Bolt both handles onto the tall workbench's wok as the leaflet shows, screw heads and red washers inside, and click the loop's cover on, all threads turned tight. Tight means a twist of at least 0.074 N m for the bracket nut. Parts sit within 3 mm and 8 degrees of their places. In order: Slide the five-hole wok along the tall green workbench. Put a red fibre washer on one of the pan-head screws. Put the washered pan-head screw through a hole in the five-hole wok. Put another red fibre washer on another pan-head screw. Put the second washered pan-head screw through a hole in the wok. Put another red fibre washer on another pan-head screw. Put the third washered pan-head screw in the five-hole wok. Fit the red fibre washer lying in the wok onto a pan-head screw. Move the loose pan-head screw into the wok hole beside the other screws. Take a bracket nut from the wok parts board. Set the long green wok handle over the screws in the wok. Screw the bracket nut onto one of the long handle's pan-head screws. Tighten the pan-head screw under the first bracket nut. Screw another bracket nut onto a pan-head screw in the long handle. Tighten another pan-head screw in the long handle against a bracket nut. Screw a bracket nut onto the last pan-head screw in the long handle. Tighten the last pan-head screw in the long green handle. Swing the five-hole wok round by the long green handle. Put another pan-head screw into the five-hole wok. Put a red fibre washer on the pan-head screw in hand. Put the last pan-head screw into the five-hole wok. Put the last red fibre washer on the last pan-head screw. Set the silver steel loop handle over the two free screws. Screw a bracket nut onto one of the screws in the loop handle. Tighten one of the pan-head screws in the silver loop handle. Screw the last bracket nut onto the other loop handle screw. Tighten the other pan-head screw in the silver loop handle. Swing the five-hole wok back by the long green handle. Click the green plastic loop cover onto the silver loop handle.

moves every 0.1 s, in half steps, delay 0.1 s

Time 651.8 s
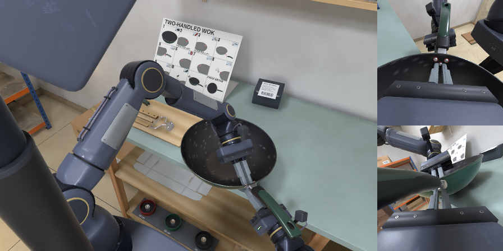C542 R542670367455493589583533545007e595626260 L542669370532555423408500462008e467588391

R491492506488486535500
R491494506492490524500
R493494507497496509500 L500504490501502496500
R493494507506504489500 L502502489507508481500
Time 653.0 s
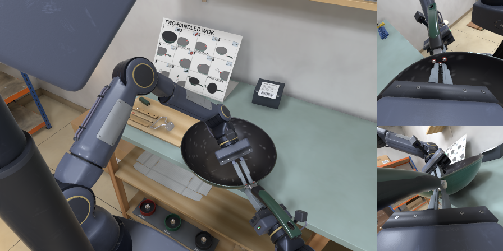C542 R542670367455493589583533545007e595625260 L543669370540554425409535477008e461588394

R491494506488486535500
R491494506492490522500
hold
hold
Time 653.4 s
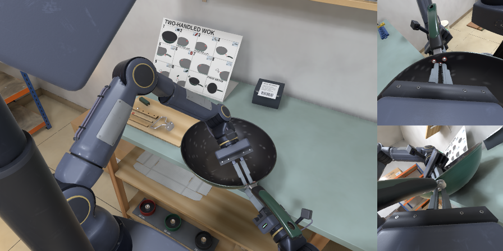C542 R542670367449489585570553548007e596622265 L543669370540554426409535477008e461588394

R494496503 L500504490500500500510
R496496499 L500504490499498504506
R496498499 L495502495486486535500
L490498502472472570493
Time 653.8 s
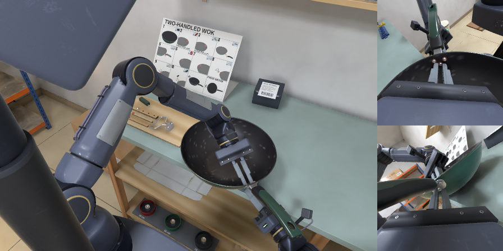C542 R542670367449489585569554548007e596622266 L543669370539554425409534476016e461588394

L490496502464464592500
L490498500465464590500
L494498499478476557500
L496498499492490522500
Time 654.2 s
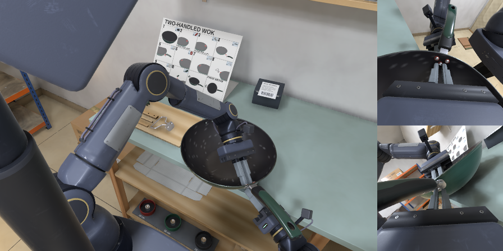C542 R541670367449489585569554548007e596622266 L541669370526554420414475455009e470589389

hold
hold
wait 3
L497500496
R494496503 L501502492
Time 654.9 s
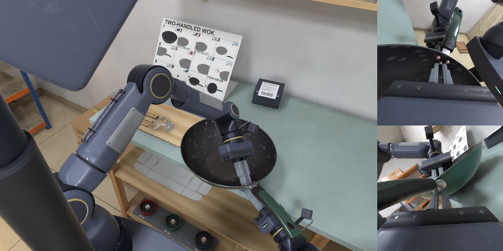C542 R541670367449489585569554548007e596622266 L541669370524554419419465452009e471589389

R493494507 L502502489
L502502489
L500502490498502500491
R493494507
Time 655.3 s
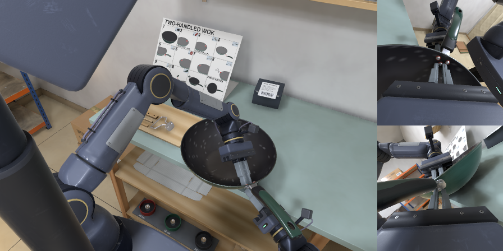C542 R542670367449490585569554548007e596622266 L541669370524554419419465452009e471589389

L500502490500500500500
hold
hold
hold
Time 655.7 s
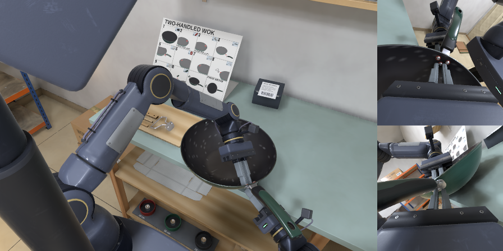C542 R542670367449490585569554548007e596622266 L541669370524554419419465452009e472589389

hold
hold
hold
hold
R493494507506506487500e498516490 L502502489507508481500
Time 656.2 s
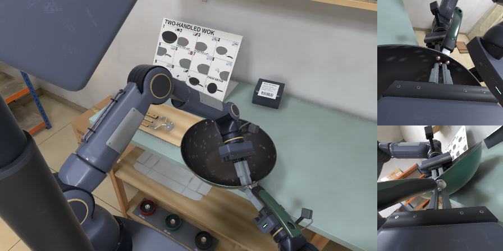C542 R542670367449490585569554548007e596622266 L541669370524554419419465452008e472589389

R494496509511512472500 L503502491514516463500
R494496509514514465500 L504502491518520454500
R495496507514512465500 L504504489518520454500
R495496507510508476500 L504504489513512469500
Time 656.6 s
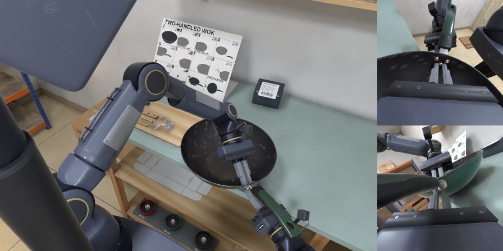C542 R542670367454492588581537545007e596625261 L542669370529555422410490459008e469588390

R493494507504502491500
R491494506496494513500
R491494506491488528500 L500502490500502498500
R491492506488486535500
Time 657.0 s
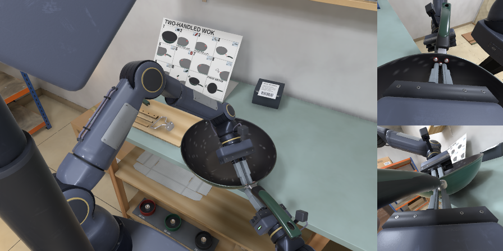C542 R542670367454492588581536546007e595626260 L542669370532555423408500462008e467588391

R491494506488486533500
R491494506492490522500
R493494505497496509500 L500504490502502498500
R493494507504504489500 L502504489509508482500
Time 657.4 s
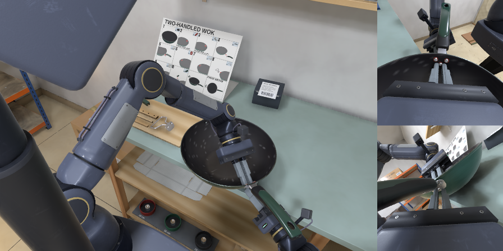C542 R542670367449489585570553548007e596623265 L542669370532555423408500462008e467588391

R495496507510510474500 L504502489516516465500
R495496507514514465500 L504502489518520454500
R495496507514514465500 L504502489518520454500
R493496507510508476500 L504502489511512470500
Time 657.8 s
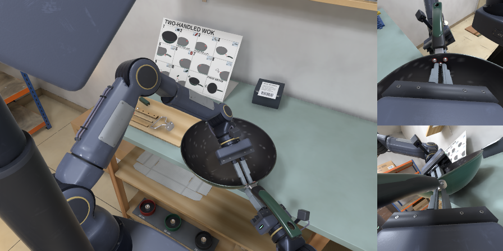C542 R542670367454492588581536545007e596624262 L542669370538554425407526473007e463587393

R491494508504502491500 L503504485
R491494508498496511500
R491492506496494513500
R491492508
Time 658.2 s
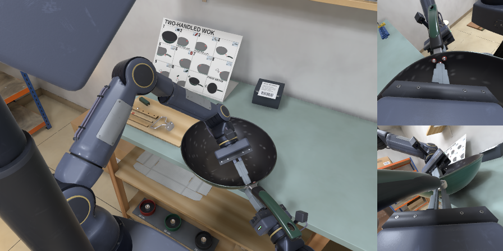C542 R542670367455492589582534545007e595626260 L542669371540553426409535477000e461588395

hold
R498498498500500500500 L498498498500500500500
hold
hold
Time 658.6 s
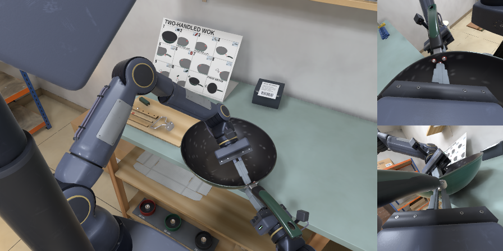C542 R542670367454492588582535546007e596625261 L542668371540553425409535476000e461588395

hold
hold
R496498499492492522500 L498500498500500500513
R494496499485484541500 L498500498499498506500
R494496499488486533500 L495502497486486537500
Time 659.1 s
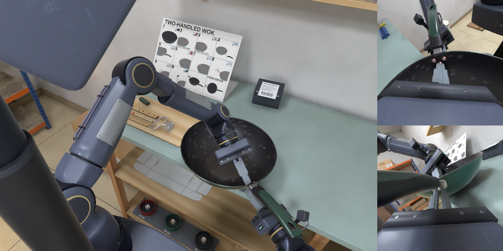C542 R542670367453491588579540546007e596624262 L542668371540553425409535476000e461588395

L493502495472472570509
L493500495463464588500
L493498497465464588500
L493498497478478557500
